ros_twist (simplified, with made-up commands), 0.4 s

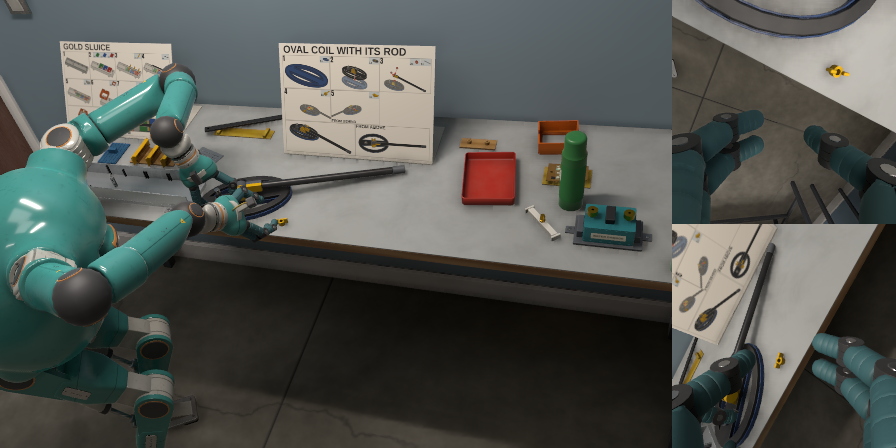R 542 -110 180, 59 53 -61, 14 -81 -57, 45, tips 0 -32 145, 12 31 147, -12 31 146. L 447 19 123, 29 -13 -95, 95 -5 30, 31, tips 0 25 145, 12 -24 146, -12 -24 146. Base. Camera 635 -1314 1234, 4 72 -69, 97 -20 -16

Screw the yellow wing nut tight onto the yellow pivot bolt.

right_twist: {linear: {x: -0.010, y: 0.019, z: -0.014}, angular: {x: -0.05, y: -0.41, z: 0.54}}
right_gripper: {position: 0.045}
right_thumb: {thumb_x: 0.000, thumb_y: 0.000, thumb_z: 0.000}
right_index: {index_x: 0.000, index_y: 0.000, index_z: 0.000}
right_middle: {middle_x: 0.000, middle_y: 0.000, middle_z: 0.000}
left_twist: {linear: {x: 0.050, y: 0.010, z: -0.024}, angular: {x: -0.14, y: 0.10, z: 0.63}}
left_gripper: {position: 0.032}
left_thumb: {thumb_x: 0.000, thumb_y: 0.000, thumb_z: 0.000}
left_index: {index_x: 0.000, index_y: 0.000, index_z: 0.000}
left_middle: {middle_x: 0.000, middle_y: 0.000, middle_z: 0.000}
cmd_vel: {linear: {x: 0.000, y: 0.000}, angular: {z: 0.000}}
